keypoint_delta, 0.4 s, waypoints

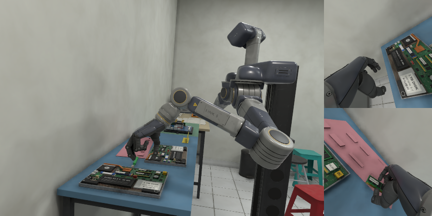R -41 369 1466, -1 100 1, -99 -1 -16, 14, tips 17 26 107, 18 67 108, 7 45 64, -10 42 58, -21 41 52. L -47 251 729, 0 100 0, 100 0 2, 52, tips 15 -13 124, 24 -80 125, 7 -80 125, -10 -40 66, -22 -39 60. Base. Camera 404, 1 11 99, 100 -7 0

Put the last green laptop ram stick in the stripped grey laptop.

R518494453483500493511499500t500503499i500496498m500500500r500500500l500500501 L500500500505500500496500500t500501500r500500500l500499500 B500500500
